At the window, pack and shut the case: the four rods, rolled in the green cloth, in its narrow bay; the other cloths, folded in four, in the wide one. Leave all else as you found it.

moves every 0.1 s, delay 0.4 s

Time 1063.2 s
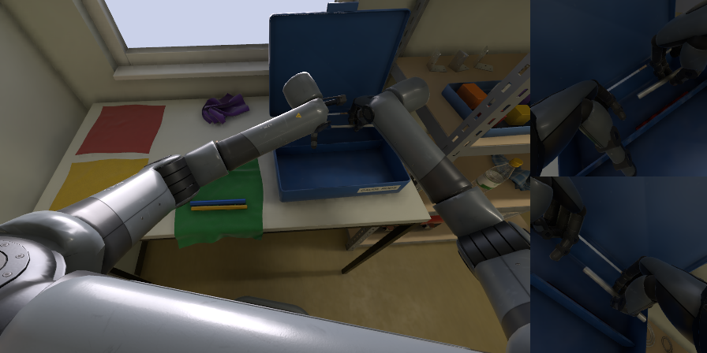C557 R575630384502600504486496599007t517535624i525559625m506558625r487542557e596595271 L541631379526595485492487401053t509527615i524450622m506464573r488467567e456594306 E510556

R468497483501500500500 L469490491503504503500
R468497483501500500500 L468492491503503502500
R468498483501501500500 L467494492503503502500
R468499483 L466495492503503502500
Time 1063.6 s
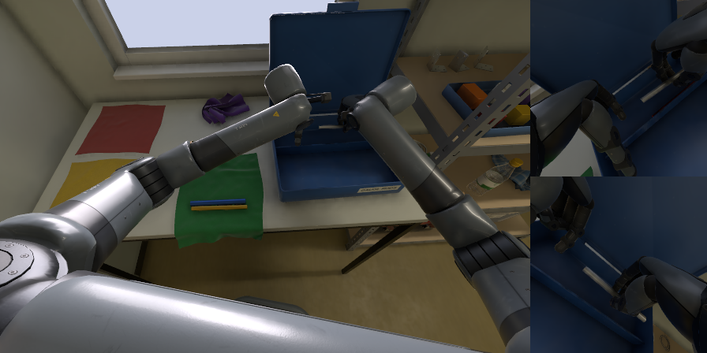C557 R562626377504600506488494599007t517535624i525559625m506558625r487542557e596598268 L528623375521597489487492401053t509527615i524450622m506464573r488467567e443595306 E510556

R469499483501500500500t500508497m500495498r500501500 L467495492502503502500
R469500482 L467496492502503502500
R469500481501500500500 L467496492503503502500
R469500481502500500500 L466496492503503502500e469494485
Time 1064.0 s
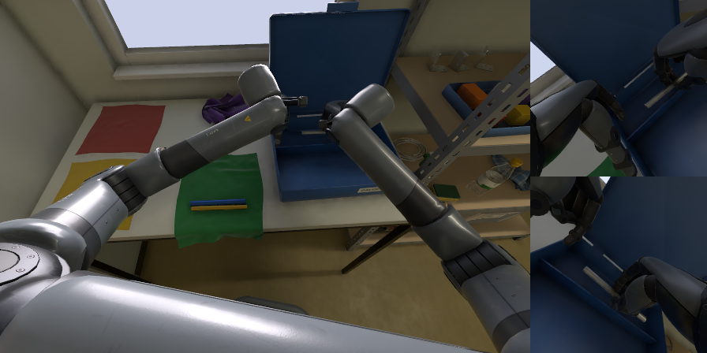C557 R548625370504600508489492599007t517535624i525559625m506558625r487542557e592602266 L514620372517598494483497402053t509527615i524450622m506464573r488467567e430596302 E510556

R470501480502500500500 L466497492503503502500
R470502480e491506497 L466497492502503502500
R470502480501500500500e491505498 L467497492502502501500
R470502480502500500500 L466497493503502501500
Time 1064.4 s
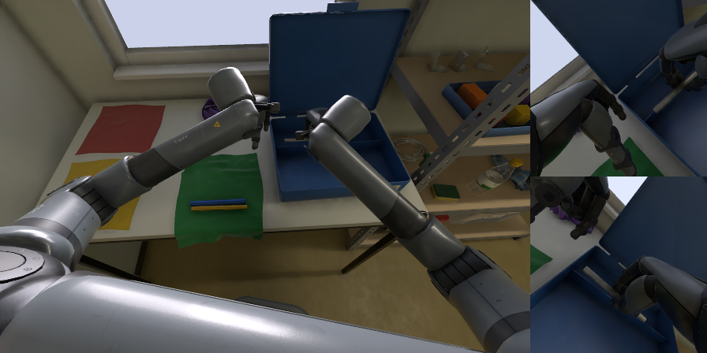C557 R536625363504599510489491599007t517535623i525559625m506558625r486543557e588606264 L501619369515599497479500402053t509527615i524450622m506464573r488467567e417596295 E510556

R470502479 L466498493503503501500
R470502479501500500500 L466498492502503501500
R470502479502500500500 L466498492502502500500
R471503479502500501500 L466498492503502500500
